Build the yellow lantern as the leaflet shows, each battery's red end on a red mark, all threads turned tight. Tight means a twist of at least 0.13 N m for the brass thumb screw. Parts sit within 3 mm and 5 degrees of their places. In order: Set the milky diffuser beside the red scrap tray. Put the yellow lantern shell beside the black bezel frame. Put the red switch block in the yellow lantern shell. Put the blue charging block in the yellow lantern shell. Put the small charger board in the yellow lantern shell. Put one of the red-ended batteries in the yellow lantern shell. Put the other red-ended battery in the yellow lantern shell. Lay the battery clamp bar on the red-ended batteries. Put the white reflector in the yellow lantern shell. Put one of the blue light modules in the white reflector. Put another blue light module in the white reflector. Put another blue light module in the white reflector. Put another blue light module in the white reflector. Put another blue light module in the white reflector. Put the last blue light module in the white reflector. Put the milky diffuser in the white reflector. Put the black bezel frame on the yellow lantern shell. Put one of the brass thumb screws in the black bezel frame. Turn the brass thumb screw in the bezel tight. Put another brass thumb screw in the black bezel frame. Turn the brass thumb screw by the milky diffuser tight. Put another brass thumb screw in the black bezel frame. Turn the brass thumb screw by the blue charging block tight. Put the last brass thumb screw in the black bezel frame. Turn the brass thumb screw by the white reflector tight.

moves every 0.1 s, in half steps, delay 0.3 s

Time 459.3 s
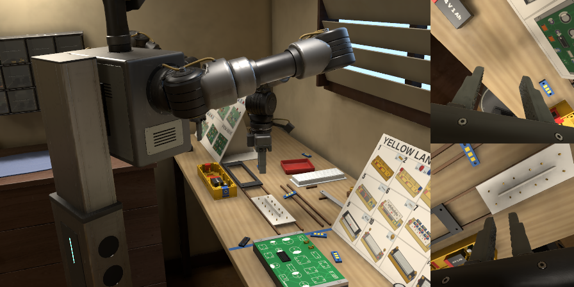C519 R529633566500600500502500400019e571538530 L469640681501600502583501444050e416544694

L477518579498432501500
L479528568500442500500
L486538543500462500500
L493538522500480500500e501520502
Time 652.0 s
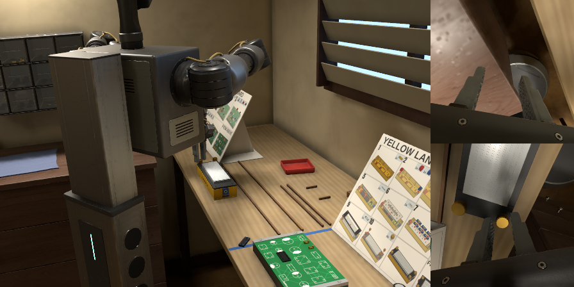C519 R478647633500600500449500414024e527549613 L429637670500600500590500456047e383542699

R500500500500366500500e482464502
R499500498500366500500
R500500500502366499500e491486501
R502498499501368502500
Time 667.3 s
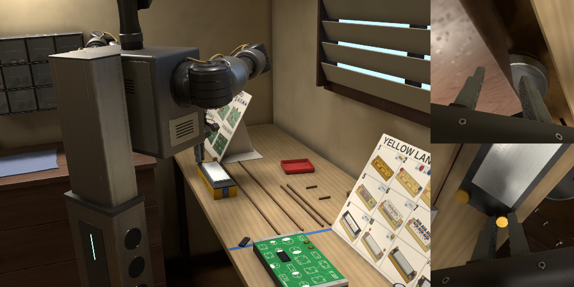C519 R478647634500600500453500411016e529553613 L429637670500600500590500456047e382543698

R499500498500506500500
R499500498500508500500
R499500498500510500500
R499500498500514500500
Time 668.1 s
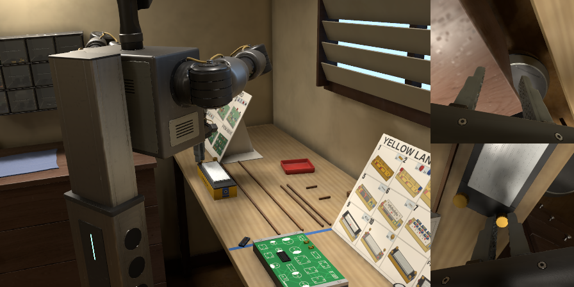C519 R478647634500600500445500417016e529554613 L429637670500600500590500456047e382543698

hold
R499500498498506501500e498492501
R499500498498510501500e499488503
hold
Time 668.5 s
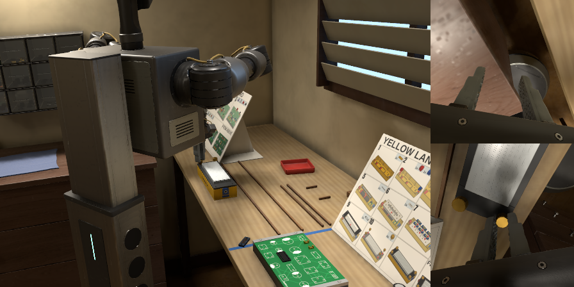C519 R478647633500600500439500421016e529555613 L429637670500600500590500456047e382543698

R500500500500504500500
hold
hold
hold
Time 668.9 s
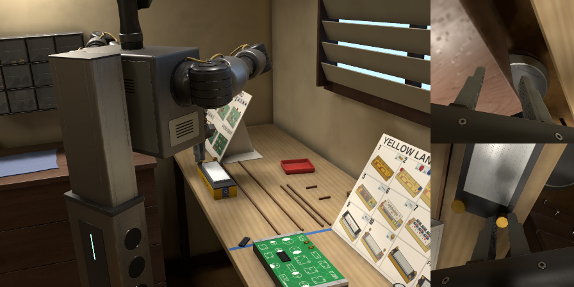C519 R478647633500600500435500424016e529553613 L429637670500600500590500456047e382543698

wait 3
R499502498500504500500
R499502498500508500500
R499502498500512500500
R499502498500512500500
R501502497500510500500
hold
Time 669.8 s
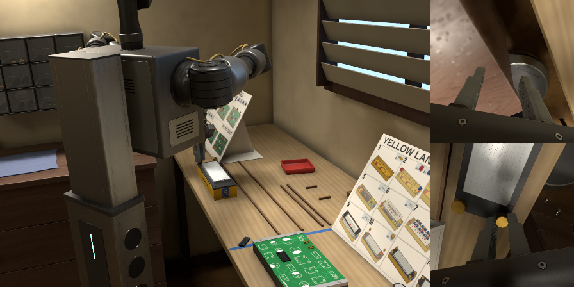C519 R478647634500600500433500426016e529553613 L429637670500600500590500456047e382543698

R501502497500504500500
R501502497500504500500
R501502497500504500500
R501502497500506500500
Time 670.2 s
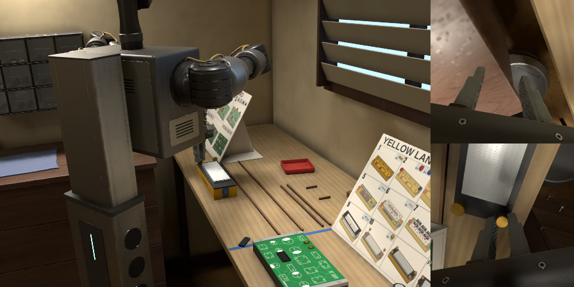C519 R478647634500600500429500429016e529554613 L429637670500600500590500456047e382543698

R499502498498508501500
R499502498498510501500
R499502498500510500500
R500502500500510500500
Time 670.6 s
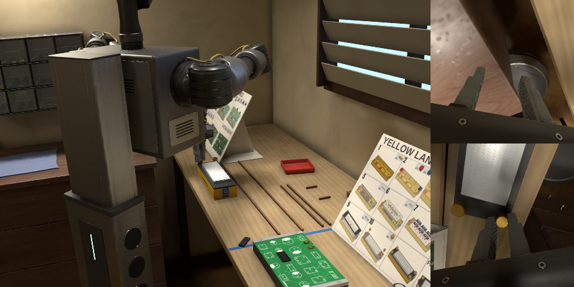C519 R478647634500600500427500431016e529554613 L429637670500600500590500456047e382543698

R499500498500510500500
R499500498500512500500
R499500498500512500500
R499500498498512501500
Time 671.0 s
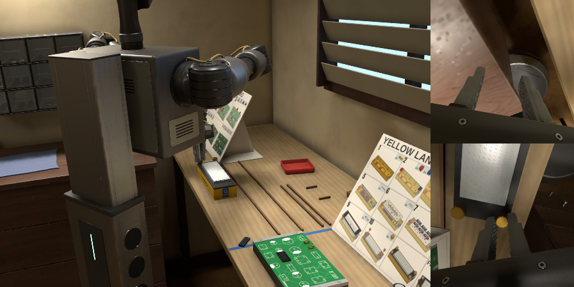C519 R478647633500600500424500435016e529554613 L429637670500600500590500456047e382543698

R499500498498512501500e499492503
R499500498500512500500
R499500498500512500500e495480503
R499500498500510500500
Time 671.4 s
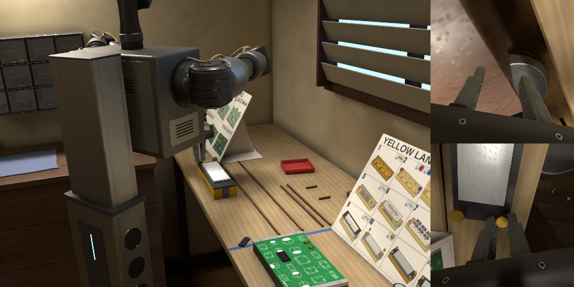C519 R478647633500600500419500441016e529555613 L429637670500600500590500456047e382543698

R499500498500508500500
R500500500500498500500
hold
hold
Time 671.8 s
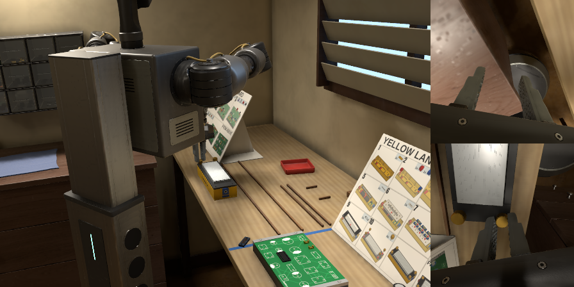C519 R478647633500600500415500447016e529552613 L429637670500600500590500456047e383542699

hold
hold
R500500500500510500500
R500500500500522500500
R500500500500530500500
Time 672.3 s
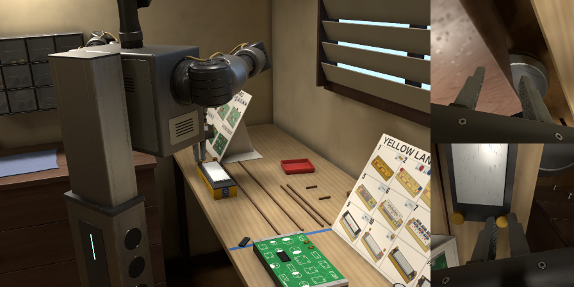C519 R478647634500600500416500446016e529552613 L429637670500600500590500456047e383542699

R500500500500532500500
R499500498500532500500
R499500498500530500500
R499500498500522500500
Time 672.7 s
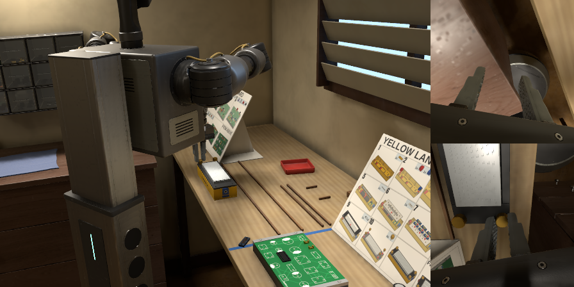C519 R478647634500600500409500459016e529553613 L429637670500600500590500456047e383542699

hold
hold
hold
R500500500500500500510
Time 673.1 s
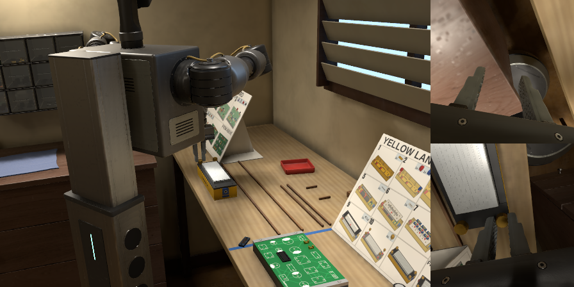C519 R478647634500600500404500473016e529554613 L429637670500600500590500456047e383542699

R500500500500500500508
hold
hold
hold
hold
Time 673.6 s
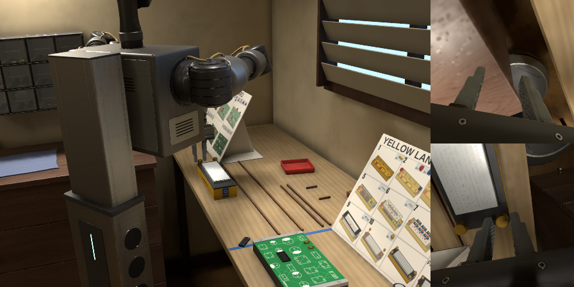C519 R478647634500600500404500473024e529554613 L429637670500600500590500456047e383542699

R500476500e500472500
R499454498e497444499
R499444498e501434497
R501452497e502456496
R500472500e505476497
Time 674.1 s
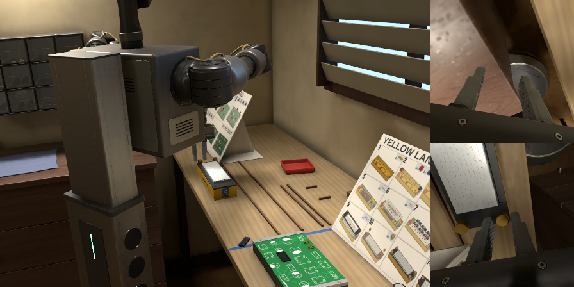C519 R478643634500600500404500473024e529550613 L429637670500600500590500456047e382542699

hold
hold
hold
hold
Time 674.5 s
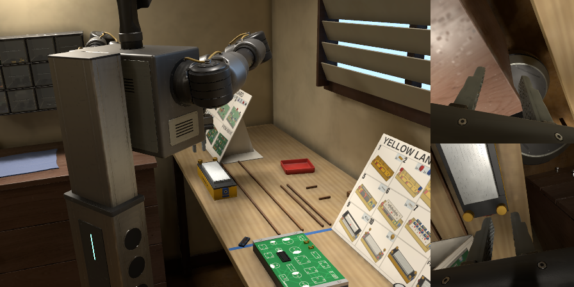C519 R478637633500600500404500473024e529544612 L429637670500600500590500456047e382542699

B499500496
B496500485
B493500468
R502500496 B489500452
L505498497 B486501439
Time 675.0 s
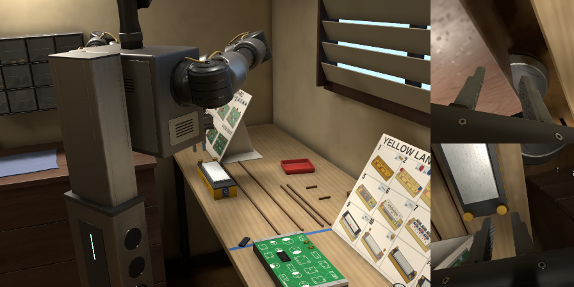C519 R478637633500600500404500473024e530544611 L430637670500600500590500455047e384542699

R504500495 B484501430
B483501427
B483501429
B485501434
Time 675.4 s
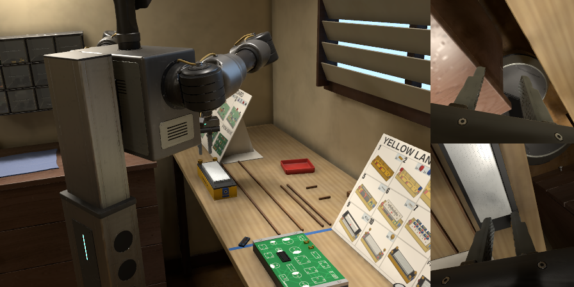C519 R485637624500600500401500485024e533544597 L441637667500600500584500445047e398542700

B487501444
B490501459
R499500503 L498500501 B494500475
L497500502
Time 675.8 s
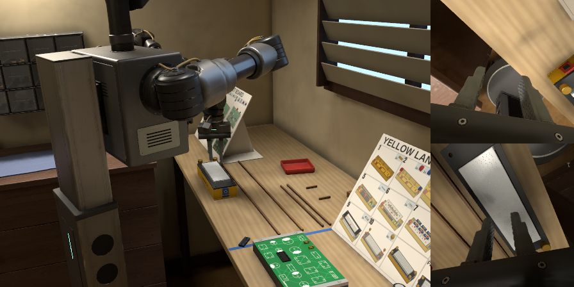C519 R495637605500600500400500507024e536544566 L462636656500600500570500428047e430542698

R499500506
R499500503
hold
hold
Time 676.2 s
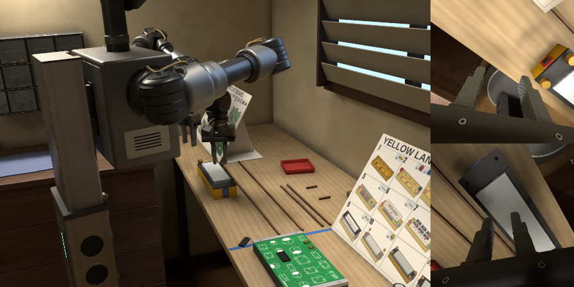C519 R497637599500600500401500513024e535544560 L467636652500600500565500424047e435542697

hold
hold
hold
R514500493499484498500
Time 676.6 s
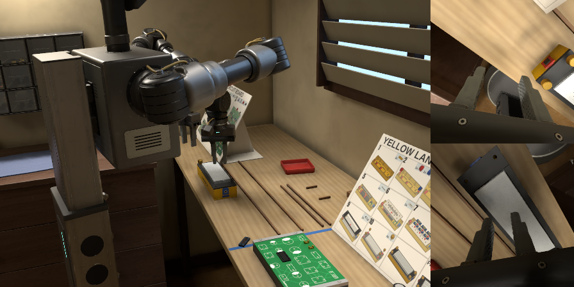C519 R496637600500600500401500513024e535544560 L467636653500600500565500424047e435542697

R533500485499466498500
R555502474496442498500
R571502469493428497500
R580502465492418496500
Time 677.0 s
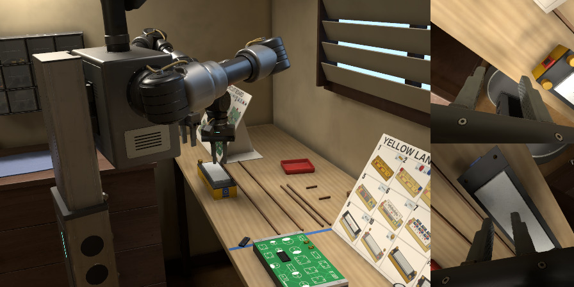C519 R497637600500600500401500511024e535544560 L467637653500600500565500424047e435542697

R582502463492416496500e526472463
R581502462492414498500e523470463
R582500463490414500500
R583500462490412500500
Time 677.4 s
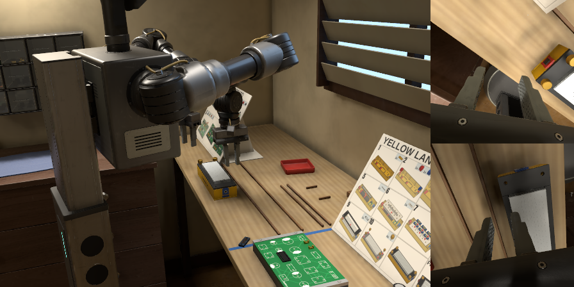C519 R511638593503600497407502463024e542539552 L467637653500600500565500424047e435542697

R583500462490414500503
R581502462488414501500
R582502463487414502500e511476473
R582502463487414502500
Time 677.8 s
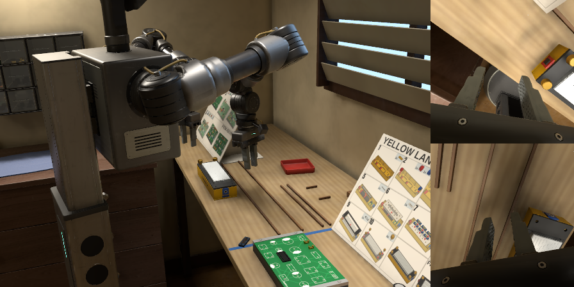C519 R526638586507600493441499419024e546535545 L467636653500600500565500424047e435542697

R582500463487414502500
R583502462485414503500e517496469
R582502463483414504500e522512465
R583502462485416506500e524518464
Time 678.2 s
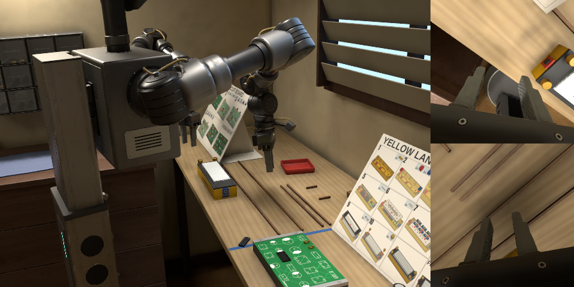C519 R541638580510599490493490401027e548531540 L467637653500600500565500424047e435542697

R582502463483414507500e524522461
R582502461483416507500e519514468
R581502462481416508500e517516471
R583500462481416508500e515516473
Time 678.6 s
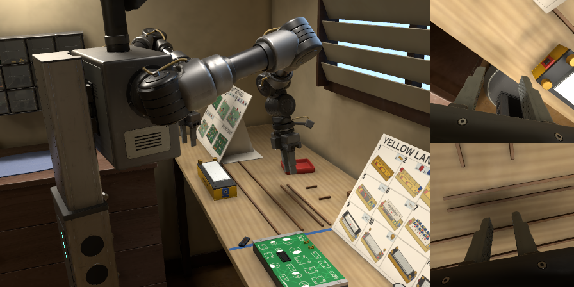C519 R557638573513598486546482413027e552533533 L467637653500600500565500424047e435542697

R582502463480414509500e513516477
R582502463480414509500e511516480
R583500462480414509500e510516483
R583500462478416510500e510522483
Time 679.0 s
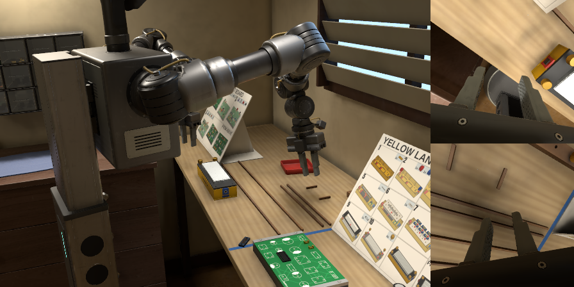C519 R570639567516597483581477445027e554535529 L467636653500600500565500424047e435542697

R583502462478416510503e508520487
R582502463476418511500e506522491
R580502465477418513500e505522494
R574504466477424513500e504526499
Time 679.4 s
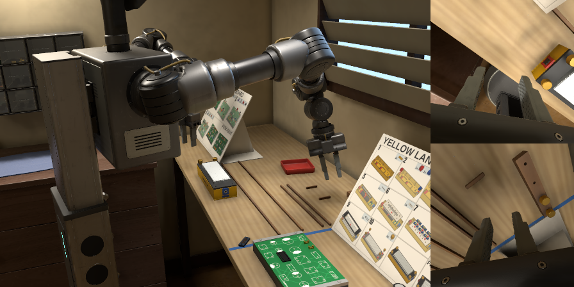C519 R587639559520596479598481505027e557540525 L467636653500600500565500424047e435542697

R566508469479432512500e502526503
R550510478484450509500e501524504
R533512485489466505500e501524504
R514510493494484502500
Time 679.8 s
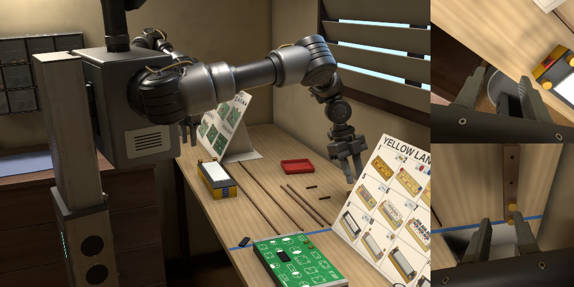C519 R602640552523594476584493554030e558544524 L467636653500600500565500424047e435542697

R505504497
hold
hold
R500518500
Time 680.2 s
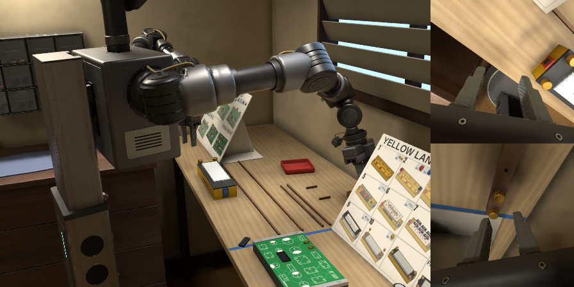C519 R608642550524594475571500570030e558547525 L467637653500600500565500424047e435542697

R500538500
R500552500
R501550502
R500540500
